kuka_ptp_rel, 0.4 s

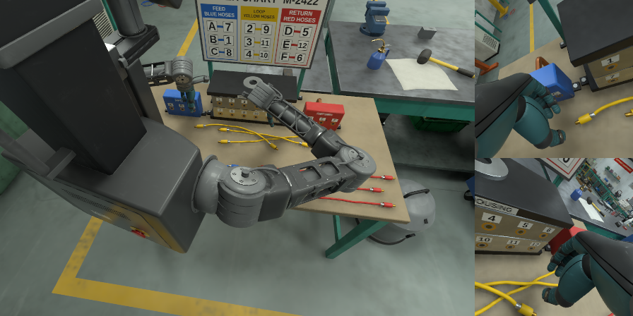R joints 67 50 -74 117 38 -98 84, 530 -225 957, -2 -8 -100, 90 -44 1, 28, tips 15 25 124, 23 68 125, 6 68 125, -10 40 66. L joints 68 40 -72 114 54 -107 96, 482 146 959, -26 -8 -96, -81 -53 26, 28, tips 15 -25 125, 23 -68 125, 7 -68 125, -10 -40 66. Torso joints 342. Base. Camera -161 -318 1652, 54 21 -82, 35 -93 0

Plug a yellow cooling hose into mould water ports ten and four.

R: PTP_REL {A1 0.90, A2 0.07, A3 0.04, A4 0.17, A5 0.82, A6 -0.45, A7 -0.14}
L: PTP_REL {A1 0.79, A2 0.01, A3 0.06, A4 0.10, A5 0.78, A6 -0.39, A7 0.07}
L: GRIP(27.5)
SET_torso({t1 -30.2})
